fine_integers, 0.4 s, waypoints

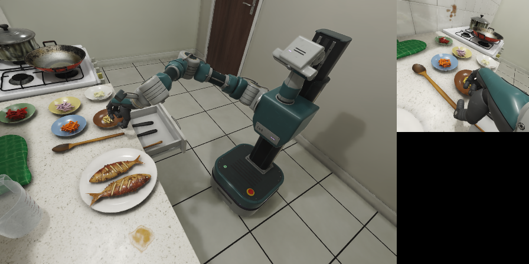R 679 -299 273, 40 0 -91, 18 -98 7, 16, tips 18 25 107, 18 68 108, 6 43 74, -10 40 66, -22 39 60. Camera 809 250 783, -51 -49 -71, -77 62 12
67945,-29852,27289,30248,2957,6394,1576,1754,2502,10657,1753,6814,10767,603,4341,7443,-989,4022,6621,-2158,3882,6005

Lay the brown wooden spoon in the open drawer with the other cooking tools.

76821,-29889,27070,29792,-2797,7415,1599,1757,2479,10667,1751,6827,10774,603,4343,7455,-992,4025,6627,-2154,3882,5916
